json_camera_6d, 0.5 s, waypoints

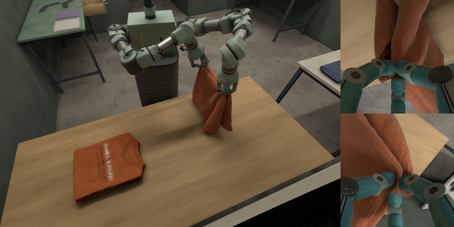R 183 -279 931, 48 38 79, 80 -56 -21, 4, tips 0 -12 145, 2 4 146, -13 3 143. L 267 -108 796, 18 48 86, -91 40 -3, 2, tips 0 5 145, 6 -7 147, -12 -5 143. Base. Camera 893, -2 -61 -79
{"right": {"position": [0.183, -0.279, 0.931], "rotation": [-0.360, -0.735, 0.574, 0.800, -0.560, -0.215], "gripper": 0.004, "thumb": [0.000, -0.012, 0.145], "index": [0.002, 0.004, 0.146], "middle": [-0.013, 0.003, 0.143]}, "left": {"position": [0.267, -0.108, 0.796], "rotation": [0.360, 0.781, -0.510, -0.915, 0.403, -0.029], "gripper": 0.002, "thumb": [0.000, 0.005, 0.145], "index": [0.006, -0.007, 0.147], "middle": [-0.012, -0.005, 0.143]}, "base": [0.000, 0.000, 0.000]}

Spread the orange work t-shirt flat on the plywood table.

{"right": {"position": [0.209, -0.316, 0.904], "rotation": [-0.360, -0.735, 0.575, 0.810, -0.551, -0.198], "gripper": 0.026, "thumb": [0.000, 0.013, 0.128], "index": [-0.029, -0.017, 0.113], "middle": [0.015, -0.009, 0.121]}, "left": {"position": [0.293, -0.145, 0.770], "rotation": [0.360, 0.783, -0.507, -0.915, 0.401, -0.030], "gripper": 0.029, "thumb": [0.000, -0.019, 0.126], "index": [-0.027, 0.016, 0.113], "middle": [0.014, 0.008, 0.122]}, "base": [0.000, 0.000, 0.000]}
